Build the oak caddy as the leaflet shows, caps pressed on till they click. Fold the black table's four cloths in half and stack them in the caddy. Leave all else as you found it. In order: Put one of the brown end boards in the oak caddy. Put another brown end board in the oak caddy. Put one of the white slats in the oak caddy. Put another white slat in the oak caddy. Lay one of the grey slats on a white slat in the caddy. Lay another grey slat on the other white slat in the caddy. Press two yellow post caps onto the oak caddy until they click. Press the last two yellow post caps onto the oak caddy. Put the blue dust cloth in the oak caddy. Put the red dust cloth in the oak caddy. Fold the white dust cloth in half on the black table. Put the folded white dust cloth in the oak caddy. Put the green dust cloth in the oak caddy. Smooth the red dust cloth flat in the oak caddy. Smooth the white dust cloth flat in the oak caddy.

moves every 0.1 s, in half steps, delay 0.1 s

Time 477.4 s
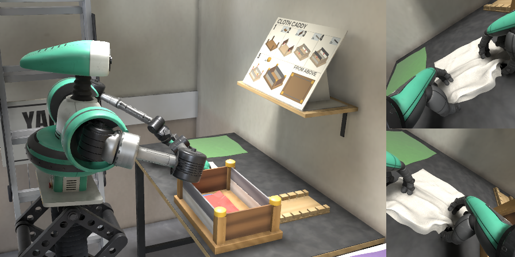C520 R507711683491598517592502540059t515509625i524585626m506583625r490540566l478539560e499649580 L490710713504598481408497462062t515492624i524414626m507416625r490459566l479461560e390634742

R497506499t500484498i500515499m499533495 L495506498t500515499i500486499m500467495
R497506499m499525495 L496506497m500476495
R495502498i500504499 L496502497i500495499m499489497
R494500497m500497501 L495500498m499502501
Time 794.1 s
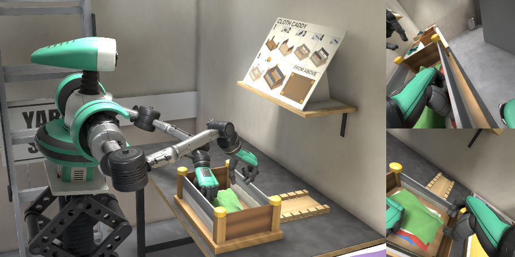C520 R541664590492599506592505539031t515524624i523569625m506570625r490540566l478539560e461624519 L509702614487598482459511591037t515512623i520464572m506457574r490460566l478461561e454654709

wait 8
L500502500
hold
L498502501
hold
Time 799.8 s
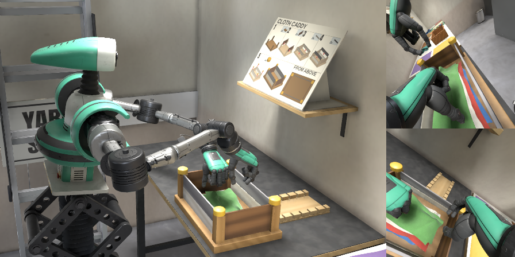C520 R541665590492599506592505539031t515524624i523569625m506570625r490540566l479539560e461624519 L520688620498599487453511588037t515512623i520464572m506457574r490460566l478461561e456646711

L507494501
hold
hold
L497502504502502499500
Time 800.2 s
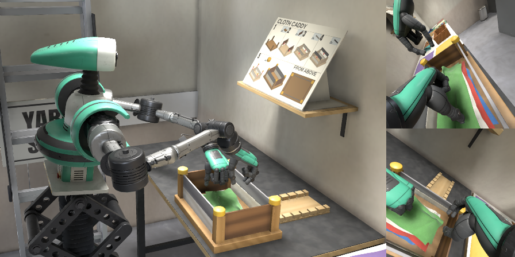C520 R541665590492599506592505539031t515524624i523569625m506570625r490540566l478539560e461624519 L522687620501599487452511587037t515512623i520464572m506457574r490460566l478461561e457645711

L494506506
L491510509502504499500
L489512513502508499500e495500512
L485516515502510499500
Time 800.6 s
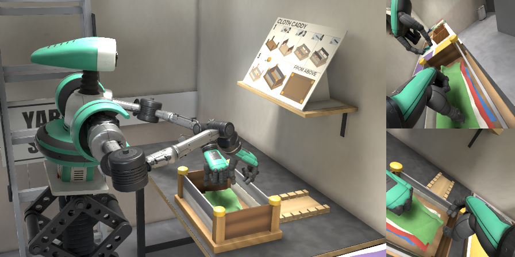C520 R541665590492599506592505539031t515524624i523569625m506570625r490540566l478539560e461624519 L522688621501599488453511587037t515512623i520464572m506457574r490460566l478461561e456646712

L486516517503510498500
L484518516502508499500
L484518516502508499500
L487520514502508499500
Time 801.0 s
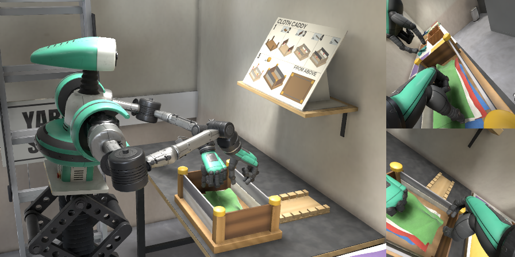C520 R541665590492599506592505539031t515524624i523569625m506570625r490540566l478539560e460624519 L518692625502600490460510591037t515512623i520464572m506457574r490460566l478461561e454647715

L490522510502506499500
L495522507503504501500
L497520504
L498514501500500500500
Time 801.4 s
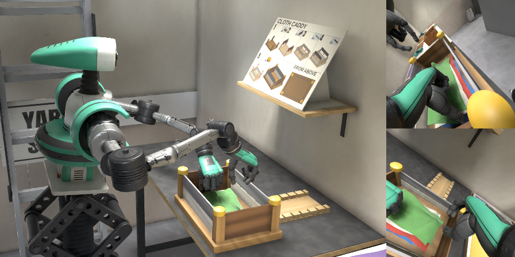C520 R541665590492599506592505539031t515524624i523569625m506570625r490540566l479539560e460624519 L516697627502600492464508593037t515512623i520464572m506457574r490460566l478461561e453649716

L500508500
L500502500
hold
hold
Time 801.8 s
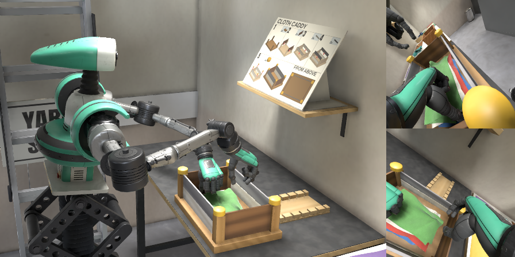C520 R541665590492599506592505539031t515524624i523569625m506570625r490540566l478539560e460624519 L516699627502600492464508593037t515512623i520464572m506457574r490460566l478461561e453650716

hold
L500500500
L500502500
L498504501
L498506501
L500506500
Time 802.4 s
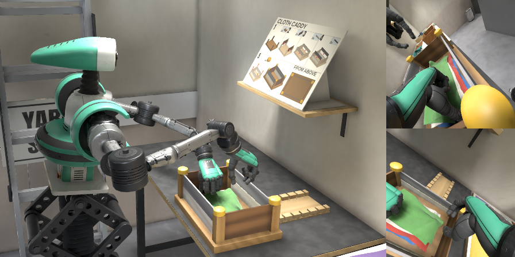C520 R541665590492599506592505539031t515524624i523569625m506570625r490540566l478539560e460624519 L516700627502600492464508593037t515512623i520464572m506457574r490460566l478461561e452651716

L500506500
L500506500
L498506501
L498506501
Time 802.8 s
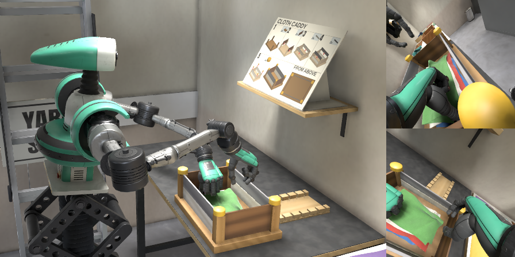C520 R541665590492599506592505539031t515524624i523569625m506570625r490540566l478539560e460624519 L516701627502600492464508593037t515512623i520464572m506457574r490460566l478461561e452651716

hold
L500502500
hold
hold
L500500500
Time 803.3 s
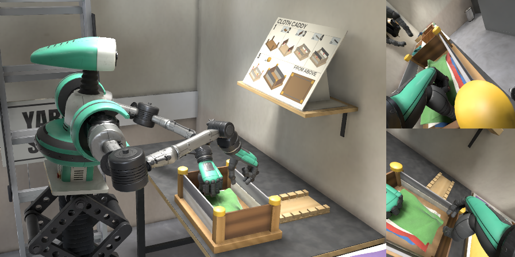C520 R541665590492599506592505539031t515524624i523569625m506570625r490540566l478539560e460624519 L516702627502600492464508593037t515513623i520464572m506457574r490460566l478461561e452652716

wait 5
L498502501
L497502499
L496502497
L495502498
L495500498
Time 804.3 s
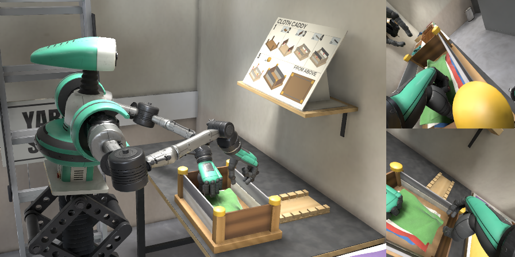C520 R541665590492599506592505539031t515524624i523569625m506570625r490540566l478539560e460624519 L515703627502600492464508593037t514513623i520464572m506457574r490460566l478461561e452652716

L494500497
L494502497
L494502497
L495500498
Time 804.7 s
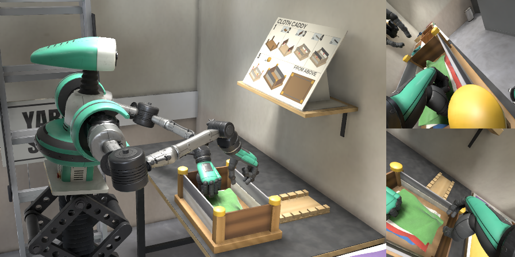C520 R541665590492599506592505539031t515524624i523569625m506570625r490540566l478539560e461624519 L514703627502600492464508593037t513513622i520464572m506457574r490460566l478461561e452652716

L495500498
L494500497
L494502497
L494500497
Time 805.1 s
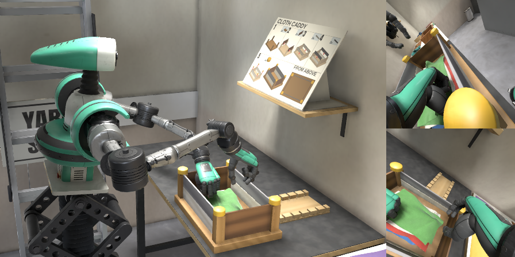C520 R541665590492599506592505539031t515524624i523569625m506570625r490540566l478539560e461624519 L513703626502600492464508593038t513513622i520464572m506457574r490460566l478461561e452652717

L494500497
hold
L496502497
L494500497
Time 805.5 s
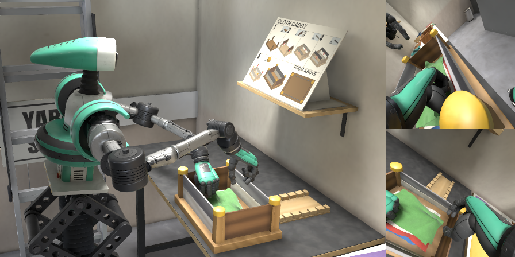C520 R541665590492599506592505539031t515524624i523569625m506570625r490540566l478539560e460624519 L512703626502600492464508593038t513513622i520464572m506457574r490460566l478461561e452652717

L494500497
L495500498
hold
L497502499
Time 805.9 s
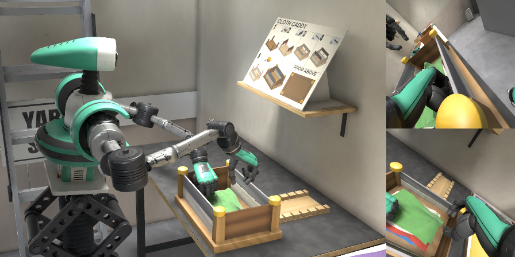C520 R541665590492599506592505539031t515524624i523569625m506570625r490540566l478539560e460624519 L511703625502600492464508593038t512513622i520464572m506457574r490460566l478461561e451652717

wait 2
L500496500
L500492500497500499500
L500486500
L503480501
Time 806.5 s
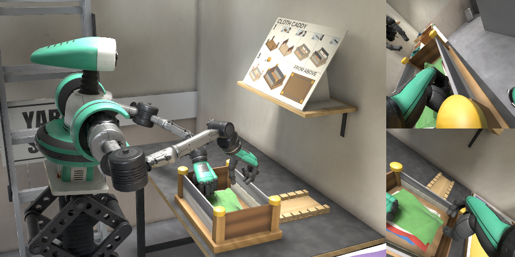C520 R541665590492599506592505539031t515524624i523569625m506570625r490540566l478539560e460624519 L511702625502600491464509593037t514513623i520464572m506457574r490460566l478461561e451652717

L507476501
L509476500498498501500
L512476498
L514478497500496500500
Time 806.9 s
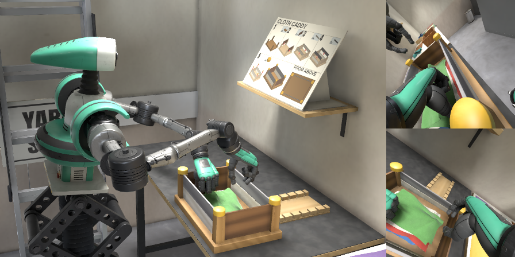C520 R541665590492599506592505539031t515524624i523569625m506570625r490540566l478539560e460624519 L512697625502600491464509593037t515513623i520464572m506457574r490460566l478461561e452651718

L514480497500496500500
L517480497500494500500
L519480496499494498500
L519482496499494498500
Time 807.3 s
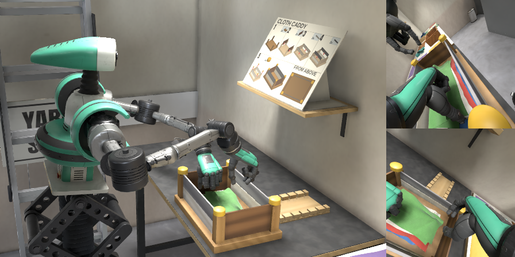C520 R541665590492599506592505539031t515524624i523569625m506570625r490540566l478539560e460624519 L516693624502600490461509591037t515513623i520464572m506457574r490460566l478461561e453649716

L519484496
L519484496500496500500
L517486497497494499500
L512488498
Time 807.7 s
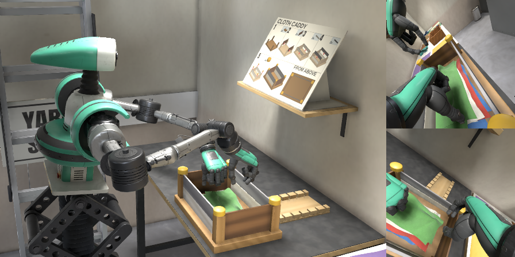C520 R541665590492599506592505539031t515524624i523569625m506570625r490540566l479539560e460624519 L520689624502599490458510590037t515513623i520464572m506457574r490460566l478461561e455647714

L508492498500498500500
L506494499500498500500
hold
hold
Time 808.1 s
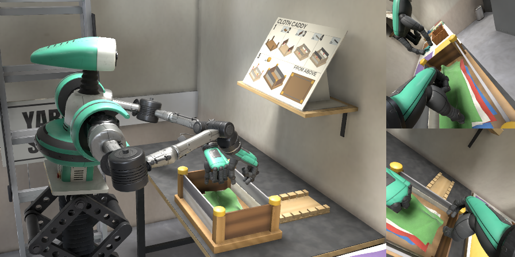C520 R541665590492599506592505539031t515524624i523569625m506570625r490540566l479539560e460624519 L522687623503599489455511589037t515513623i520464572m506457574r490460566l478461561e456646713

hold
L497504502500502500500
L493508504501504502500
L491512508501508502500
L487516510500510504500
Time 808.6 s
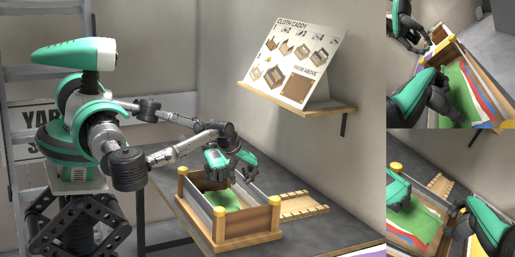C520 R541665590492599506592505539031t515524624i523569625m506570625r490540566l479539560e460624519 L522688624502599489456511589037t515513623i520464572m506457574r490460566l478461561e455647713

L485522511500510504500
L484524512500512504500
L485526511500510504500
L489526509502508503500
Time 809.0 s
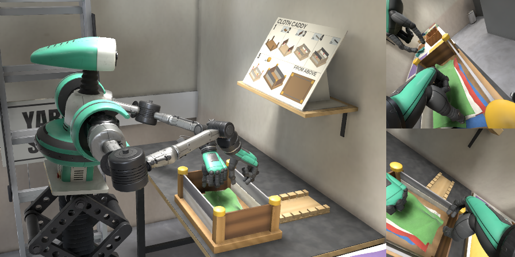C520 R541665590492599506592505539031t515524624i523569625m506570625r490540566l478539560e460624519 L518693626499599489464510593037t515513623i520464572m506457574r490460566l478461561e454649714

L494526506e497504499
L497522502e497504499
L501516502e498506501
L500510500e500506500
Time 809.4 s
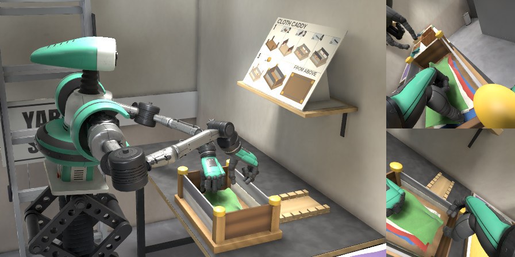C520 R541664590492599506592505539031t515524624i523569625m506570625r490540566l478539560e460624519 L517698627497599490467508594037t515513623i520464572m506457574r490460566l478461561e453651714

L500504500e500502500
hold
hold
hold
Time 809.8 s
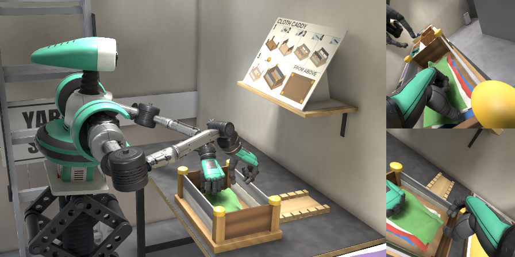C520 R541664590492599506592505539031t515524624i523569625m506570625r490540566l479539560e460624519 L517700627497599490467508594037t515513623i520464572m506457574r490460566l478461561e453652714

hold
hold
L500502500498500501500
L500504500
L500506500
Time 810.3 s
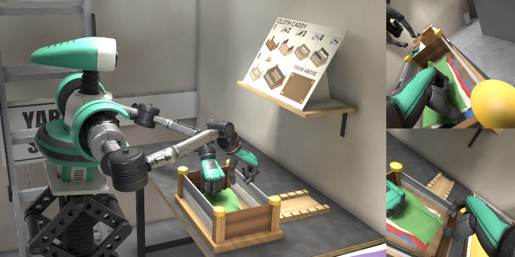C520 R541665590492599506592505539031t515524624i523569625m506570625r490540566l478539560e461624519 L517700627496599489467509594037t515513623i520464572m506457574r490460566l478461561e453652714

L500506500
L497506499500502500500
L497506499
L500504500
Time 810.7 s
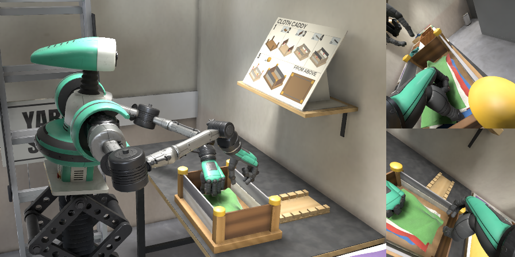C520 R541665590492599506592505539031t515524624i523569625m506570625r490540566l478539560e461624519 L517702627496599489467509594037t515513623i520464572m506457574r490460566l478461561e453653713

L500502500
hold
hold
L500500500
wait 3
L500502500
hold
L497502499
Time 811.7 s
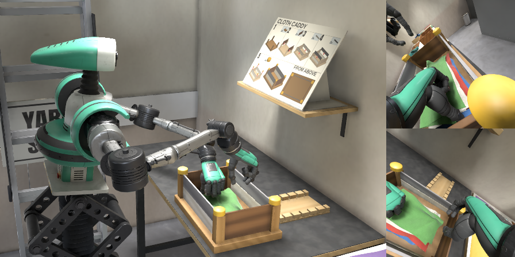C520 R541665590492599506592505539031t515524624i523569625m506570625r490540566l478539560e461624519 L517702627496599489467509594037t515513623i520464572m506457574r490460566l478461561e453653713

hold
L496502500
L495502498
L494502497
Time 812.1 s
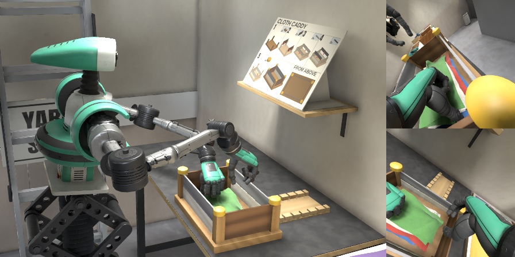C520 R541665590492599506592505539031t515524624i523569625m506570625r490540566l478539560e461624519 L516702627496599490467509594037t513513623i520464572m506457574r490460566l478461561e453653713

L494502497
L494502497
L494500497
L493500499
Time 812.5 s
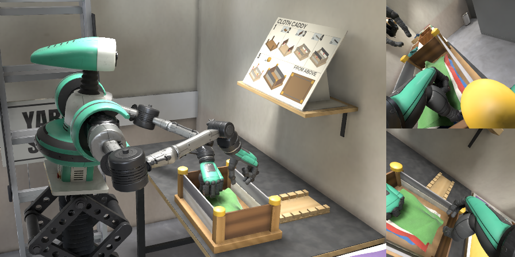C520 R541665590492599506592505539031t515524624i523569625m506570625r490540566l478539560e461624519 L515703626496599490468508594038t513514622i520464572m506457574r490460566l478461561e453653713

L495502498
L494502497
L494500497
L494500497
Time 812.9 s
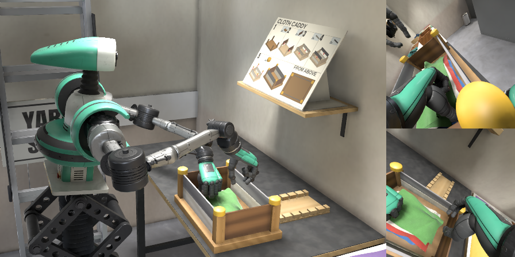C520 R541665590492599506592505539031t515524624i523569625m506570625r490540566l478539560e461624519 L514703626496599490468508594038t512514622i520464572m506457574r490460566l478461561e452654714

L494502497
L494502497
L494500497
L494500497
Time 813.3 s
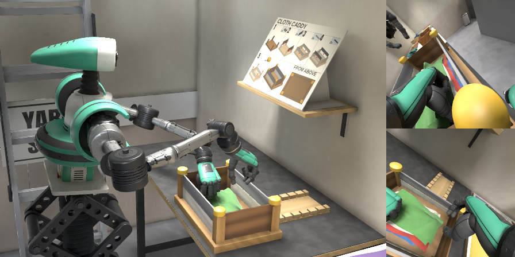C520 R541665590492599506592505539031t515524624i523569625m506570625r490540566l478539560e461624519 L513703625496599490468508594038t511514622i520464572m506457574r490460566l478461561e452654714

L494500497
L494500497
L494500497
L494502497
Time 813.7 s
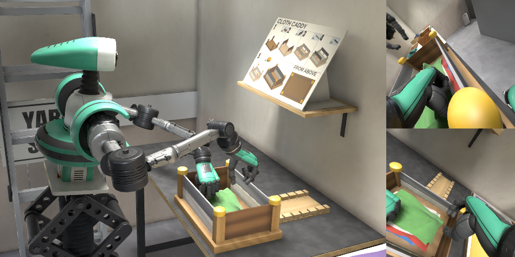C520 R541665590492599506592505539031t515524624i523569625m506570625r490540566l478539560e461624519 L512703625496599490468508594038t512514622i520464572m506457574r490460566l478461561e452654715

L494502497
L492500498
L492500498
L495502498
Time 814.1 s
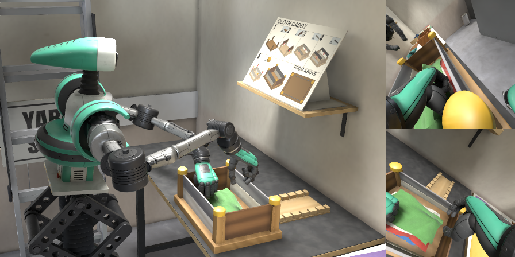C520 R541665590492599506592505539031t515524624i523569625m506570625r490540566l478539560e461624519 L510703624496599490468508594038t512514622i520464572m506457574r490460566l478461561e452654715

L495502498
L494500497
L494502497
L495502498
